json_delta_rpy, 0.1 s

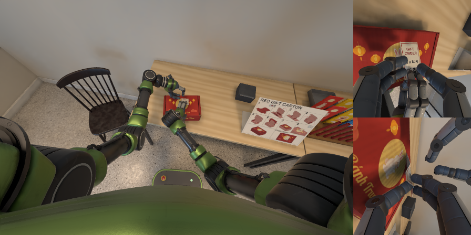R 576 -15 924, 90 -27 -33, 37 11 92, 0, tips 0 -7 145, 12 6 147, -12 6 147. L 623 15 957, 3 -51 -86, 5 -86 52, 16, tips 0 17 146, 12 -16 146, -12 -16 147. Base. Camera 97 5 1694, 44 3 -90, 7 -100 0

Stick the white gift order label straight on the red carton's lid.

{"right": {"position": {"x": -0.4, "y": 0.0, "z": -0.5}}, "left": {"position": {"x": -0.1, "y": 0.3, "z": -0.8}}}
